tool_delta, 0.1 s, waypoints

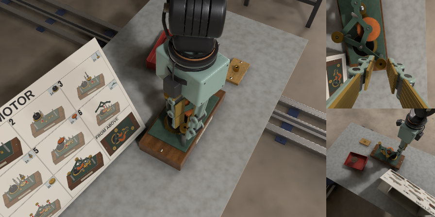R 54 688 445, 0 100 0, 70 1 -72, 32. Camera 834, 0 81 58, 100 0 0

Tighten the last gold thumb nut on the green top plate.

R500500500500500475500
